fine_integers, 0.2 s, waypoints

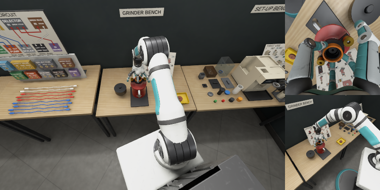R 687 -111 222, 0 0 -100, 89 -45 -1, 53, tips 0 -34 146, 88 -29 145, 21 28 146, -20 28 146, -89 -29 145. Base. Camera 10 156 1007, 53 -24 -82, -41 -91 0
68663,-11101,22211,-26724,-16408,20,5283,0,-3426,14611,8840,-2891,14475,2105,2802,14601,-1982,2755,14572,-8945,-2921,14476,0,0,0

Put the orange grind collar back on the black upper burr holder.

68677,-11047,21818,-26719,-16390,6,3837,0,-2594,14302,8852,-2887,14467,1688,2068,14323,-1663,2235,14394,-8967,-2900,14480,7,15,2
